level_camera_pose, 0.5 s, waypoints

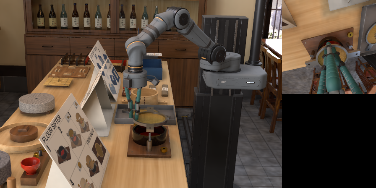R -13 648 1600, 1 100 0, -48 0 88, 17. Base. Camera 772, 1 32 95, 100 -2 0
R497662650501600500452500588017 B500500500

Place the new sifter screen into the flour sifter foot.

R496665650501600500453501588000
